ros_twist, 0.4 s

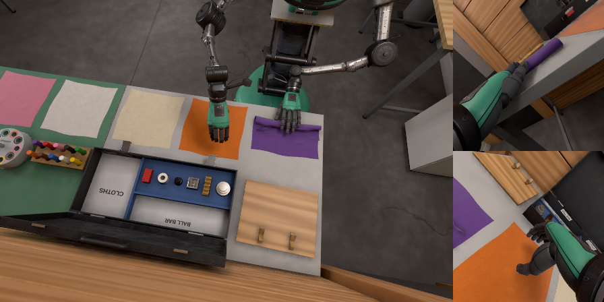R 653 -266 880, 0 -1 -100, 97 24 -1, 70, tips 15 4 124, 21 89 126, 4 89 125, -13 90 122, -28 92 108. L 517 -15 756, 53 1 -85, -85 1 -53, 30, tips 55 -104 74, 27 -143 95, 4 -153 102, -18 -145 97, -40 -123 84. Base. Camera 1038 -200 1687, -35 -4 -94, -16 99 1

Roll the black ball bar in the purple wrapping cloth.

right_twist: {linear: {x: 0.000, y: 0.000, z: 0.000}, angular: {x: 0.00, y: 0.00, z: 0.00}}
right_gripper: {position: 0.070}
right_thumb: {thumb_x: 0.000, thumb_y: 0.000, thumb_z: 0.000}
right_index: {index_x: 0.000, index_y: 0.000, index_z: 0.000}
right_middle: {middle_x: 0.000, middle_y: 0.000, middle_z: 0.000}
right_ring: {ring_x: 0.000, ring_y: 0.000, ring_z: 0.000}
right_little: {little_x: 0.000, little_y: 0.000, little_z: 0.000}
left_twist: {linear: {x: 0.035, y: 0.000, z: -0.002}, angular: {x: 0.00, y: 0.00, z: 0.00}}
left_gripper: {position: 0.030}
left_thumb: {thumb_x: 0.000, thumb_y: 0.000, thumb_z: 0.000}
left_index: {index_x: -0.001, index_y: 0.001, index_z: 0.003}
left_middle: {middle_x: 0.000, middle_y: 0.000, middle_z: 0.000}
left_ring: {ring_x: 0.000, ring_y: 0.000, ring_z: 0.000}
left_little: {little_x: 0.000, little_y: 0.000, little_z: 0.000}
cmd_vel: {linear: {x: 0.000, y: 0.000}, angular: {z: 0.000}}
